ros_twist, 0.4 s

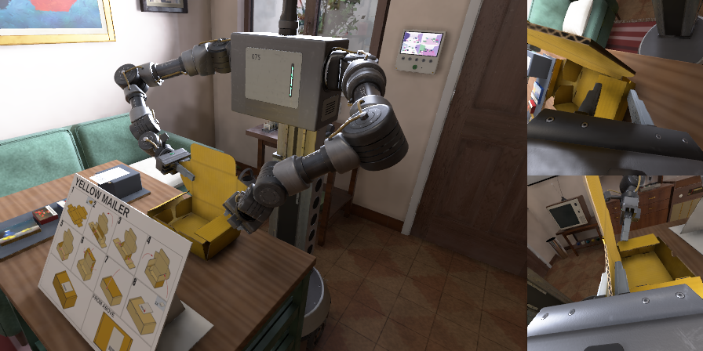R 381 -125 148, -1 96 -29, 100 1 0, 3. L 414 82 83, -33 -63 -70, -13 77 -63, 47. Base. Camera 997 585 629, -73 -51 -46, -58 81 4

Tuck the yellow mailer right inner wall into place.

right_twist: {linear: {x: 0.000, y: 0.000, z: 0.000}, angular: {x: 0.00, y: 0.00, z: 0.00}}
right_gripper: {position: 0.004}
left_twist: {linear: {x: 0.007, y: -0.044, z: -0.028}, angular: {x: 0.79, y: 0.60, z: -0.39}}
left_gripper: {position: 0.054}
cmd_vel: {linear: {x: 0.000, y: 0.000}, angular: {z: 0.000}}
